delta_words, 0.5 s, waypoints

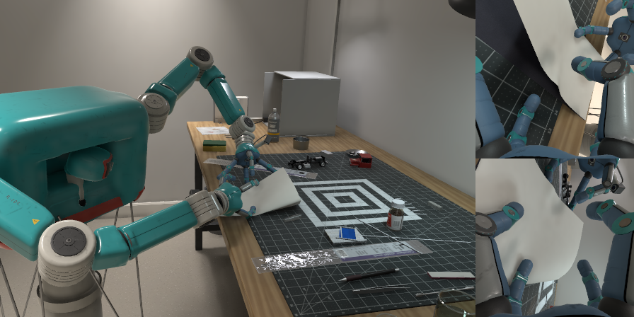R 25 421 995, 46 18 87, 68 -70 -22, 85, tips 0 -49 124, 49 0 123, 0 49 123, -48 0 123. L 50 423 1114, 12 53 -84, 9 -85 -52, 52, tips 0 32 123, 96 0 109, 0 -34 124, -93 0 111. Camera 1228, 1 31 95, 100 -3 0

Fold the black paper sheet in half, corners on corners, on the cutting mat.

R down 3 near 1 tipleft 1 open 1t500500500i500500499m500500499r489500499 L left 2 up 31 away 18 tipaway 8 cw 4 tipright 4 close 2t500501500i500500500m500501500r497500497
